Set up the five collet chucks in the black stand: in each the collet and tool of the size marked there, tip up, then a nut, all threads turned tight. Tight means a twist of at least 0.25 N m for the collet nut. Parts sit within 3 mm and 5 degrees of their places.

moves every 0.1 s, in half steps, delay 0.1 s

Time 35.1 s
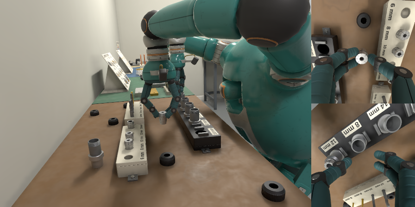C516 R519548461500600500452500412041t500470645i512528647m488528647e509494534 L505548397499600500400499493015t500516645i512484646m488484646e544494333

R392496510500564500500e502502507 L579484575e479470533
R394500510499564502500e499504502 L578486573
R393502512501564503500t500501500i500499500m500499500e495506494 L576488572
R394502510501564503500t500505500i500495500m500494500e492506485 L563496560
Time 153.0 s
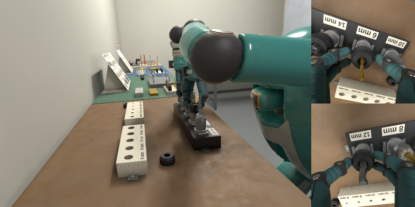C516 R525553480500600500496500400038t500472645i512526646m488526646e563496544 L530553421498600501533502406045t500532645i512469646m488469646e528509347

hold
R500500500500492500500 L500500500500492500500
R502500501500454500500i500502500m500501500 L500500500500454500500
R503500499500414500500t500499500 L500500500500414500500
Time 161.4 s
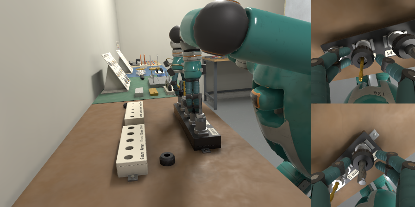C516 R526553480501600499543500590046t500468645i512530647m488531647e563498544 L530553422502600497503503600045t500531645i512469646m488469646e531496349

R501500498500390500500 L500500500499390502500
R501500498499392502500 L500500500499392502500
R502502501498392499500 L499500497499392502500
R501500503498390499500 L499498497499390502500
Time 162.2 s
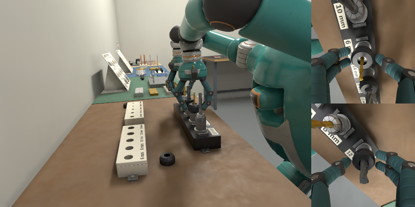C516 R526553480501600500406501534046t500468645i512530647m488531647e562499544 L530553422501600501400502492045t500531645i512469646m488469646e535486347

R500500500500392500500 L501500498500392500500e516468503
R501500503500392500500t500505500i500495500m500495500e502500501 L501500498499392502500t500496500i500504500m500505500
R501500503500390500500 L502498501499390502500
R500500500500416500500t500505500i500495500m500495500 L500498500500416500500t500496500i500504500m500505500
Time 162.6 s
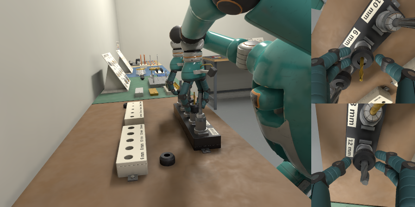C516 R526553480500600501407501463041t500471645i512528647m488528647e562499544 L530553421500600502430501428041t500530645i512471646m488471646e538480347

R500502500500460500500t500505500i500499500m500499500 L500502500500460500500t500496500i500504500m500505500
Rt500502500 L500500500t500501500i500504500m500500501
R500500500500498500500t500505499i500495499m500495499 Lt500500501i500499500m500501500
Rt500511497i500490498m500490498 Lt500494499i500503500m500505499
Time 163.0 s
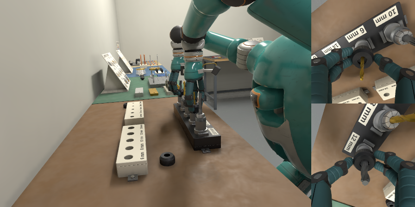C516 R526553480500600501421501439037t500474646i512527647m488527647e562500545 L530553421499600502453501412038t500529645i512474646m488473647e540477348

Rt500515494i500487496m500487496 Lt500487496i500507498m500510497
R500500500500526500500t500515495 L500500500500524500500t500484495i500511497m500512496
R500500500500570500500t500516495i500487497m500487497 L500500500500568500500t500486495m500512496
R501498498500600500500e503492499 L499500502501600498500t500485495i500511497m500513496
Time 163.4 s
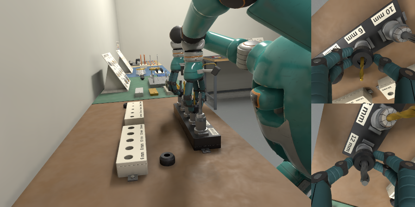C516 R526553480500600501409501460034t500475645i512525646m488526646e562500545 L530553421500600502434501425034t500526645i512475646m488475646e538479348

R501498498500608500500 L499500502501608498500m500513497
R500500500500608500500 L500500500502608501500
R500500500500608500500 L499500502502610501500e488526498
R500500500500608500500 L499500502500610500500
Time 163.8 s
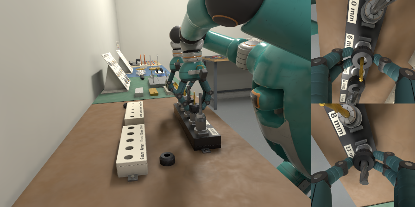C516 R526553480501600500408501539034t500474645i512525647m488525647e563499544 L530553421501600502400501498034t500526645i512475646m488475647e535486346

R500500500500610500500 L501500503500610500500
R500500500500610500500 L502500501500608500500
R500500500501610498500 L502500501501608498500
R499500502501610498500e503492499 L502500501501610498500e492518504
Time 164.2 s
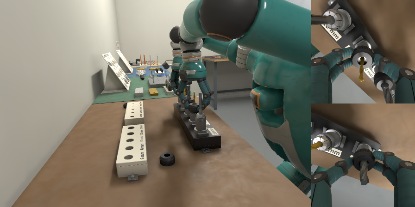C516 R526553480501600500468501595034t500474645i512525647m488525647e562499544 L530553422502600501431501573033t500526645i512475646m488475647e532493347

R499500502500608500500 L502500501500608500500
R499500502500608500500 L502500501500608500500
R499500502500608500500 L502500501500608500500
R499500502502610501500 L503500499500610500500
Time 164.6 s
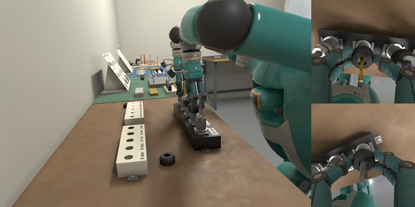C516 R526553480501600499538501592034t500474645i512525647m488525647e563498544 L530553422502600499497501600033t500526645i512475646m488475647e531496348

R501500503500610500500 L503500499500610500500
R501500503500608500500 L503500499501610498500e496516501
R501500503501608498500e501492496 L501500498501608498500
R502500501501608498500 L501500498500608500500
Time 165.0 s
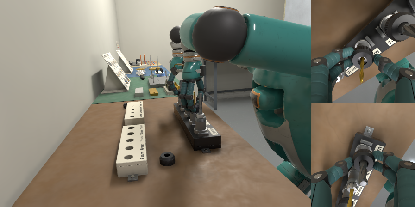C516 R526553480500600499594501535034t500474645i512525647m488525647e564498545 L531553422501600498572501570034t500526645i512475646m488475647e530500348

R502500501500610500500 L501500498500610500500
R501500503500610500500 L501500498500608500500
R502500501501608498500 L501500498500608500500e498512499
R502500501501608498500 L501500498501608498500
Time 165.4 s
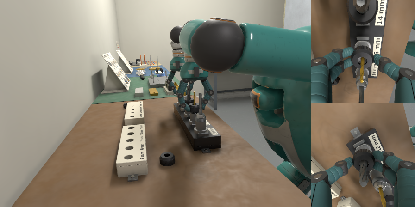C516 R526553480500600499584500445034t500474645i512525647m488525647e564497544 L531553421498600499599502484034t500526645i512475646m488475647e529505348

R500500500501610498500 L500500500501608498500
R502500501500608500500 L500500500501608498500
R502500501502608501500 L498500499500610500500
R502500501501586498500t500508498i500494499m500494499 L498500499500586500500t500492498i500505499m500507498
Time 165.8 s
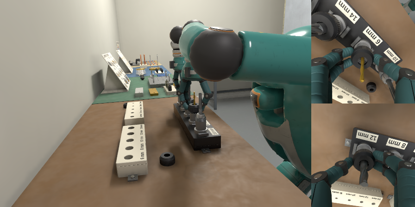C516 R526553480499600500516500401034t500474645i512525647m488525647e564497544 L531554421498600501555501417034t500526645i512475646m488475647e528509348

R502500501500546500500t500499500i500499500m500499500 L500500500500546500500t500499500i500501500m500500501
R500500500500516500500t500498500i500501500m500501500 L500500500500516500500t500501500i500499500m500498500
R500500500t500497500i500503500m500502500 Lt500502500i500497500m500497500
Rt500497500i500504500m500503500 Lt500503500i500496500m500496500
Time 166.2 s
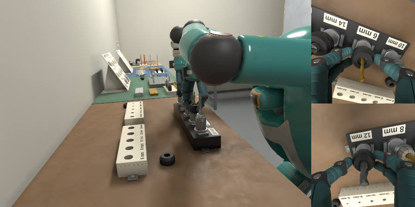C516 R526553480500600500495500400039t500472646i512527647m488527647e563497544 L531554421498600501536502407038t500528645i512473646m488473647e528510348

Rt500496500i500505500m500505500 Lt500503500m500497500
Lm500497500
Rm500502500
R500500500500474500500m500500499e503494499 L500500500500474500500t500501500i500499500e502488501
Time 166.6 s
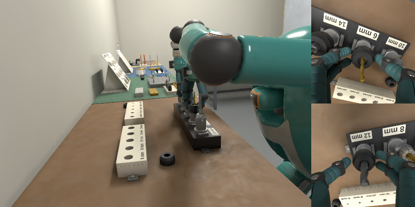C516 R526553480500600500495500400046t500468646i512531647m488531647e563497544 L530554421498600501536502407044t500531645i512471646m488470647e528510348

R500500500500430500500i500500499 L500500500500430500500t500501500
R500498500500400500500 L500498500500400500500
R500500500500392500500 L499500502500392500500i500499500
R498500499500390500500 L499500502499390502500
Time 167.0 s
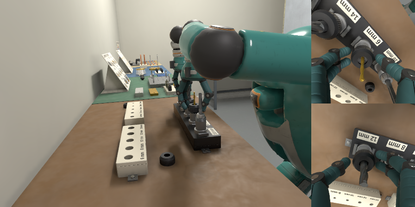C516 R526553480500600500557500418046t500468646i512531646m488531646e564497544 L530553421498600500586501449045t500532645i512470646m488469647e529507348

R498500499500390500500 L502500501499390502500
R500500500500392500500e501496498 L502500501500392500500e504478501
R501500498500392500500 L500500500500392500500
R501500498500390500500 L500498500499392502500
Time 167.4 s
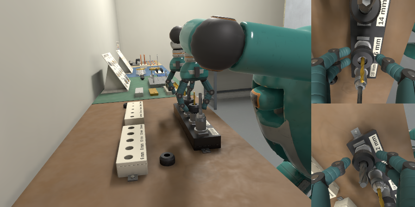C516 R526553480500600500599500487047t500468646i512531646m488531646e563497544 L531554421499600498596501529045t500532645i512469646m488469647e529503348

R500502500500390500500 L497500501499390502500
R500500500500390500500 L497500501500390500500
R500500500500390500500 L500500500500390500500e506478495
R501500498500392500500 L500500500499390502500
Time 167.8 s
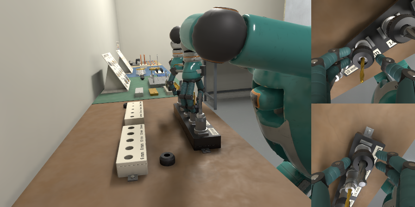C516 R526553480500600500576500565047t500468646i512531646m488531646e563498544 L530554422501600498543501590045t500532645i512469646m488469647e530499348

R503500499500392500500e502496501 L500500500499392502500
R500498500500392500500 L498500499500392500500
R500498500499390502500 L498500499500390500500
R500502500500390500500 L498500499500390500500
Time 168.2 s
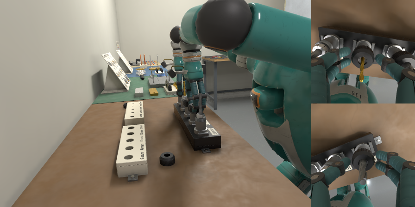C516 R526553480500600500503500600047t500468646i512531646m488531646e563498544 L530554422502600499461502592045t500532645i512469646m488469647e532495347

R502500501500392500500 L500498500499392502500e509474497
R502500501500390500500 L501500498497390501500
R500500500500390500500 L501500498500390500500
R500502500500392500500 L500500500500392500500e511474497
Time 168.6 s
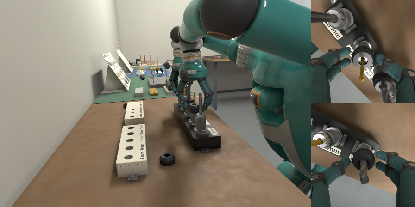C516 R526553480500600500436500577047t500468646i512531646m488531646e563498545 L530553421502600500410502543045t500532645i512469646m488469647e533490347

R500500500500390500500e501498498 L500500500500390500500
R501500503500390500500 L501500498499390502500
R499498502500390500500 L501498498499392502500
R499500502500392500500t500505500i500496500m500495500 L501500498500392500500t500495500i500504500m500506499
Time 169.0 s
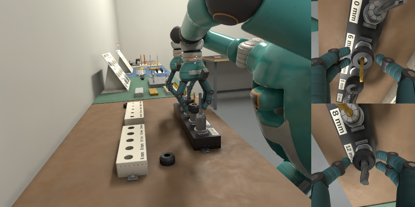C516 R526553480500600500400500493047t500468646i512531646m488531646e563499545 L530553421501600502412501453045t500532645i512469646m488469647e537483347

R500500500500392500500 L500500500500390500500
R500500500500414500500t500505500i500496500m500495500 L500500500500414500500t500495500i500504500m500506499e515472507
R500500500500460500500t500505500i500496500m500499500 L500500500500460500500t500495500i500504500m500501500
Rt500505500i500496500m500501500 Lt500501500i500504500
